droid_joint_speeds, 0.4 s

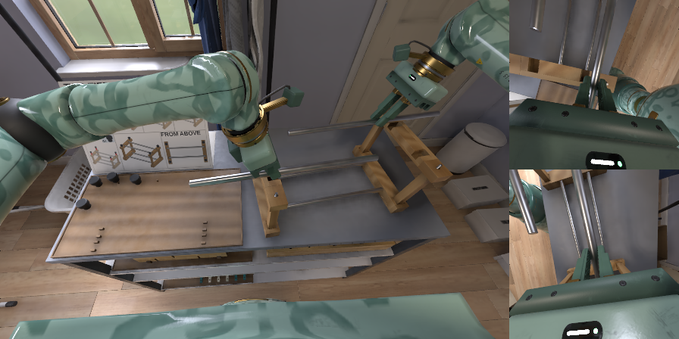R joints 76 55 -60 78 138 -118 -36, 514 -342 255, -4 37 -93, 99 13 1, 15. L joints 84 17 -78 113 108 -96 41, 370 -57 256, 5 -38 -92, -99 -14 1, 15. Torso joints 387. Base. Camera 123 -5 594, 59 -3 -81, -5 -100 0

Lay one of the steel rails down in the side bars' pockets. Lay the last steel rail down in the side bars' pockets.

[0.00, 0.00, 0.00, 0.01, 0.00, 0.00, 0.01, 1.00, 0.00, 0.01, 0.00, 0.01, 0.00, 0.00, 0.00, 1.00, 0.000, 0.049, -0.140, -0.003]
